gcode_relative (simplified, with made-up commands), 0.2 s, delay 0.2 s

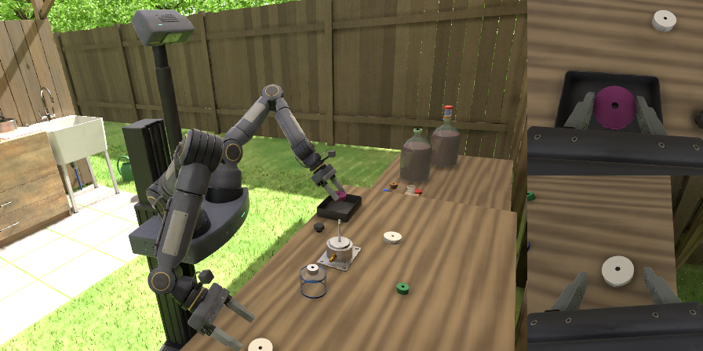R 422 -481 907, 82 6 -57, 7 -100 0, 78. L 516 259 928, 65 -15 -75, -23 -97 0, 56. Base. Camera 753 -1051 1560, -36 85 -37, 93 36 -8

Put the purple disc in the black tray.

T1 G91 G1 X3.0 Y-0.4 Z-4.3
T2 G91 G1 X0.6 Y0.1 Z-5.4 A0.0 B0.0 C0.0 S53.2
